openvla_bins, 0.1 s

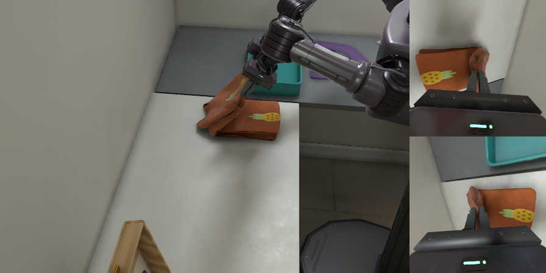R 163 -245 1875, -47 60 64, 86 46 20, 7. L 139 -151 1768, -48 60 65, -86 -46 -21, 4. Base. Camera 1245, -1 -75 -66

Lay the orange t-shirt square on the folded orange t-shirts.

135 135 132 128 127 128 18 135 135 132 128 128 128 0 128 128 128
